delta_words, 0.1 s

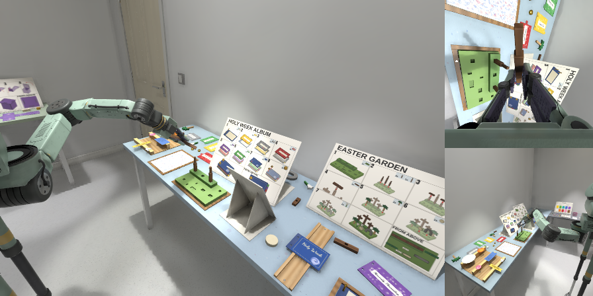R -176 424 884, 48 73 49, 41 -68 61, 13. Base. Camera 1439, 1 46 89, 100 -2 0

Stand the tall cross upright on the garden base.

R right 6 down 6 near 7 tipaway 6 cw 8 tipleft 4 close 13
